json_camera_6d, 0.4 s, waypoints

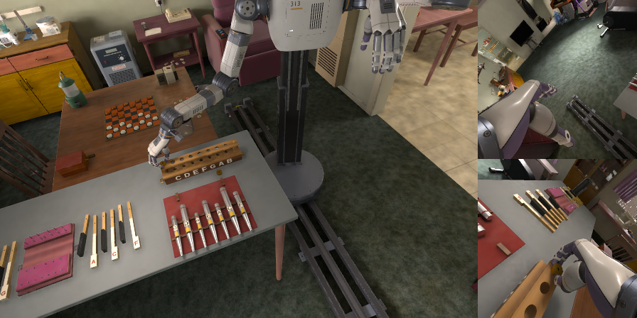R -335 19 1251, 9 67 73, -85 44 -30, 16, tips 5 34 122, 24 61 124, 8 68 125, -10 41 58, -22 41 53. L 347 -269 739, 9 67 74, -1 -74 67, 96, tips 15 12 123, 21 -106 124, 4 -106 125, -13 -107 122, -28 -104 102. Base. Camera 1816, -10 -67 -74
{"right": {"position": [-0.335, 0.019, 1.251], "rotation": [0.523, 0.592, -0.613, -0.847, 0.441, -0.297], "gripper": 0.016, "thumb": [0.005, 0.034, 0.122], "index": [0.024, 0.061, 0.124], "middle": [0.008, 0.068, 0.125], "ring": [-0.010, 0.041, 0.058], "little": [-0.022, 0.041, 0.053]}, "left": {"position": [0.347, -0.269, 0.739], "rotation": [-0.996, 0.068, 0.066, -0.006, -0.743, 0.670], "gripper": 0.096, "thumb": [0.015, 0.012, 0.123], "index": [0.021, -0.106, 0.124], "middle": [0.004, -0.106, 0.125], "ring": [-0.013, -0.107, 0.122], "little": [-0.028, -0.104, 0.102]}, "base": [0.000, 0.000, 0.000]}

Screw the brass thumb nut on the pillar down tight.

{"right": {"position": [-0.338, 0.018, 1.253], "rotation": [-0.163, 0.740, -0.652, -0.982, -0.060, 0.178], "gripper": 0.001, "thumb": [0.025, 0.069, 0.106], "index": [0.021, 0.049, 0.119], "middle": [0.005, 0.045, 0.116], "ring": [-0.010, 0.042, 0.057], "little": [-0.021, 0.041, 0.053]}, "left": {"position": [0.345, -0.270, 0.740], "rotation": [-0.995, 0.068, 0.067, -0.005, -0.742, 0.670], "gripper": 0.096, "thumb": [0.015, 0.012, 0.123], "index": [0.021, -0.106, 0.124], "middle": [0.004, -0.106, 0.125], "ring": [-0.013, -0.107, 0.122], "little": [-0.028, -0.104, 0.102]}, "base": [0.000, 0.000, -0.001]}
